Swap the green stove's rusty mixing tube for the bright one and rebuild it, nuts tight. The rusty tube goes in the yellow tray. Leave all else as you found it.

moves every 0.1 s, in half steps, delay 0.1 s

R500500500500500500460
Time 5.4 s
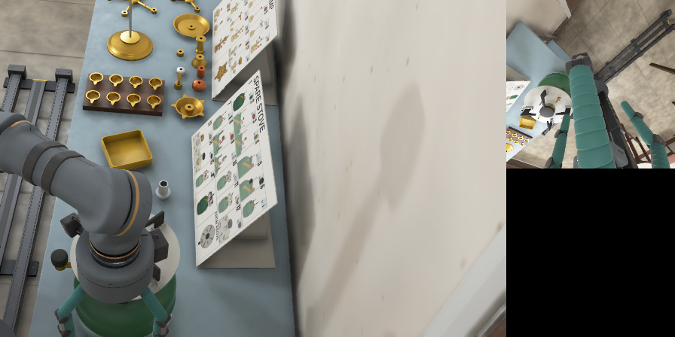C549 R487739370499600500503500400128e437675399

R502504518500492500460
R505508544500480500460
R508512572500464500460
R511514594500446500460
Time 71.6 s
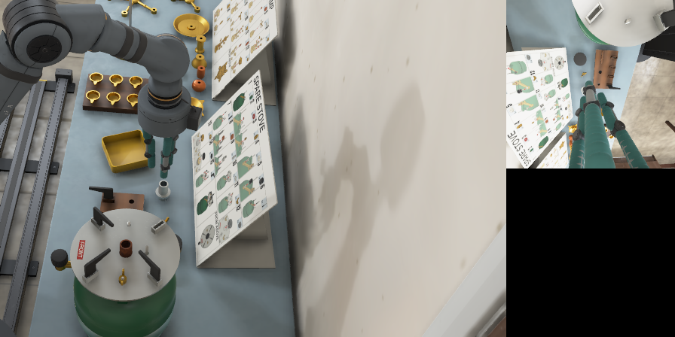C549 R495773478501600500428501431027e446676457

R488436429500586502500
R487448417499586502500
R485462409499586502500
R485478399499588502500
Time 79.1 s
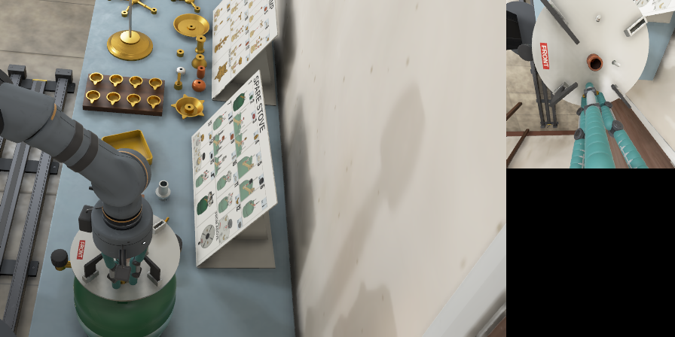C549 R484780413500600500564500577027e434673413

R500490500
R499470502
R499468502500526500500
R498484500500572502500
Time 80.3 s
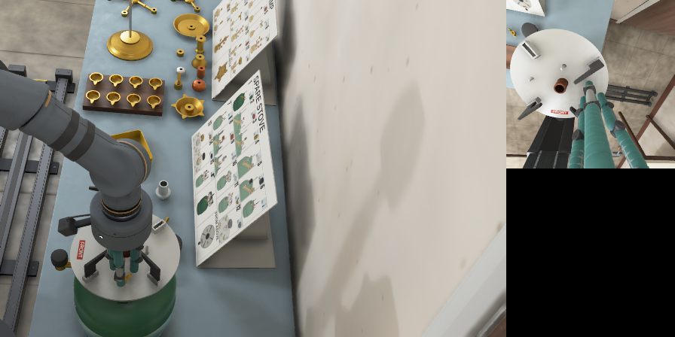C549 R484775413500600500570500429027e433670417

R500500502502614500500
R500500502502612500500
R498500499500614500500
R500500498500614500500
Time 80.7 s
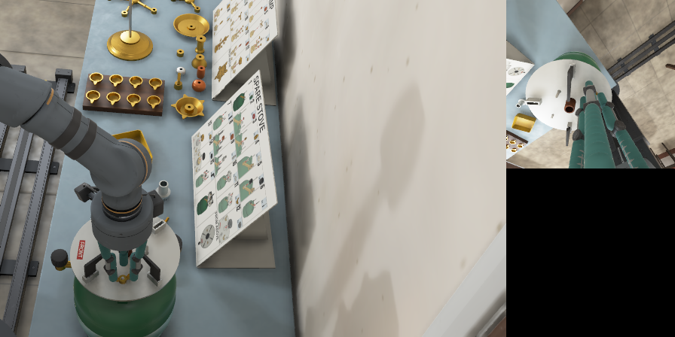C549 R484775413500600500490500400027e433670419

R500500500500612500500
R500500502500612500500
R500500500500612500500
R500500500502612500500
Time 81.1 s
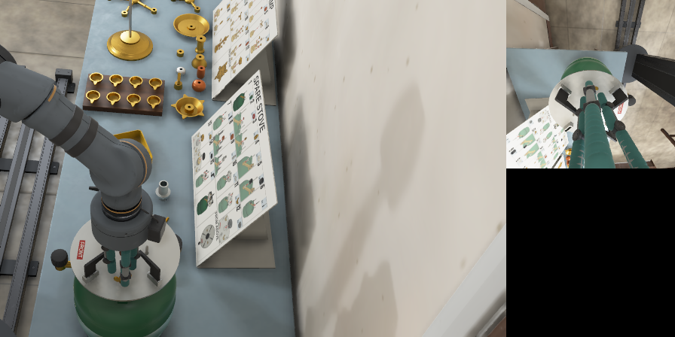C549 R484775413500600500418500443027e434669422

R500500500502614500500e502498508
R500500500500614500500
R500500500500614502500
R500500502500614500500
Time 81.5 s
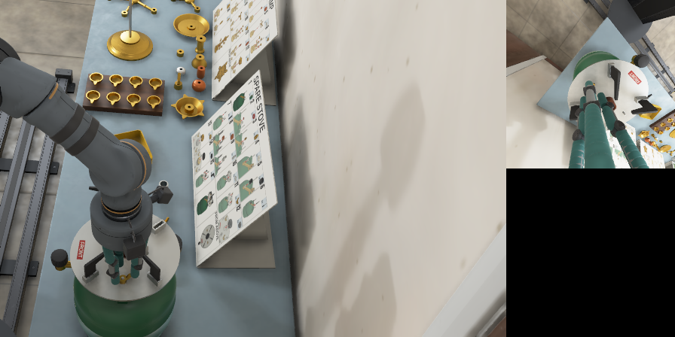C549 R484775413500600500404500527027e435669425

R500500500500612500500
R498500500500612500500
R498510500500588500500
R499530502500542500500
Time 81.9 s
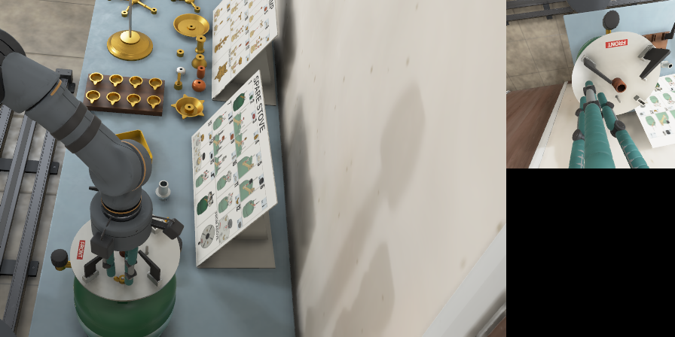C549 R484775413500600500456500590027e435669428

R500534502
hold
R500502500
hold
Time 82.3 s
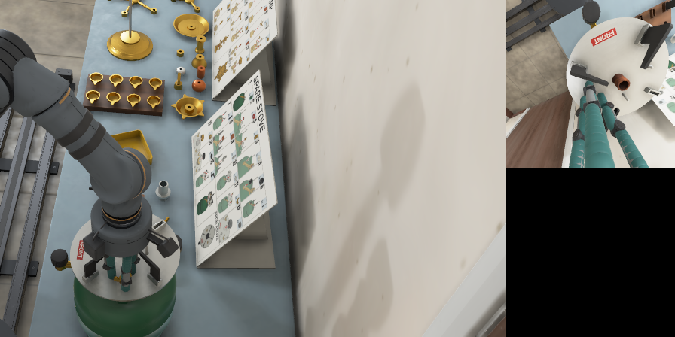C549 R484780414500600500466500594027e438670428

hold
hold
hold
R500502500
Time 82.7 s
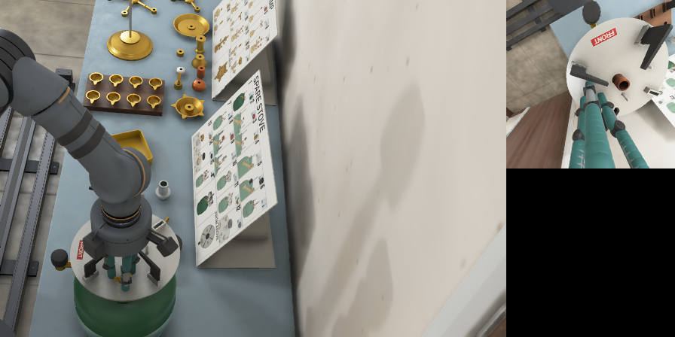C549 R484780414500600500466500594027e438670428

hold
hold
hold
R500500500500500500482
hold
